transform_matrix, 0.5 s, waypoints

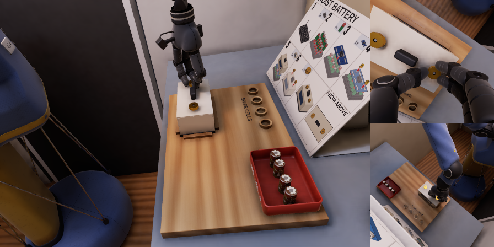R 592 -439 119, 0 -1 -100, 4 100 -1, 13, tips 0 -19 176, 15 15 177, -15 20 177. Base. Camera 287 -1038 515, 30 71 -64, 86 -50 -15
matrix: -0.999 0.038 -0.002 0.592 0.038 0.999 -0.008 -0.439 0.001 -0.008 -1.000 0.119; gripper: 0.013; thumb: 0.000 -0.019 0.176; index: 0.015 0.015 0.177; middle: -0.015 0.020 0.177
base: 0.000 0.000 0.000

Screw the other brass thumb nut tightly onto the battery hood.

matrix: -0.999 0.053 -0.001 0.594 0.053 0.999 -0.008 -0.439 0.001 -0.009 -1.000 0.116; gripper: 0.037; thumb: 0.000 -0.030 0.176; index: 0.015 0.030 0.178; middle: -0.015 0.031 0.178
